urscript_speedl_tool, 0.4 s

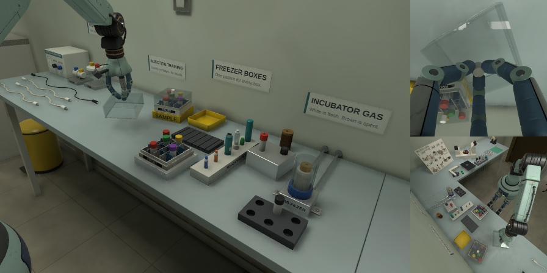R -293 349 953, 3 99 12, -49 -9 87, 10, tips 0 -14 145, 11 6 146, -10 6 146. Base. Camera 469, 2 47 88, 100 -4 0

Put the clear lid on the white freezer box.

speedl(in_tool([-0.036, -0.168, -0.095, -0.35, -0.36, 0.36]), a=5)
rq_move(241)
set_thumb([0.000, 0.000, 0.000])
set_index([0.000, 0.000, 0.000])
set_middle([0.000, 0.000, 0.000])
set_base([0.000, 0.000, 0.000])
